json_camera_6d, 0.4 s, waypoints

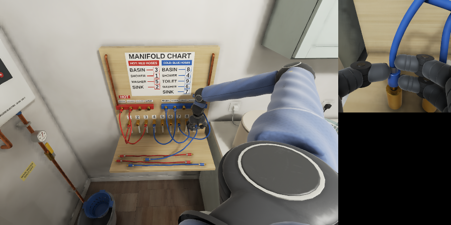R 206 118 1186, 10 55 83, -99 3 10, 7, tips 0 -17 160, 15 9 160, -15 16 161. Base. Head -48 37. Camera 968, 0 -80 -60
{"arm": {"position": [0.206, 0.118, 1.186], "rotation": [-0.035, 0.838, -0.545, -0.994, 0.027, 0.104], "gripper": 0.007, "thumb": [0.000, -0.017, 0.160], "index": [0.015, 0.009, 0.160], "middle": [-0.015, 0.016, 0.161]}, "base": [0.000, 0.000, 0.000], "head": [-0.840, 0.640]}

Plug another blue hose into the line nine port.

{"arm": {"position": [0.207, 0.117, 1.186], "rotation": [-0.034, 0.838, -0.544, -0.994, 0.026, 0.103], "gripper": 0.000, "thumb": [0.000, -0.004, 0.152], "index": [0.015, 0.000, 0.155], "middle": [-0.015, 0.005, 0.155]}, "base": [0.000, 0.000, 0.000], "head": [-0.833, 0.641]}
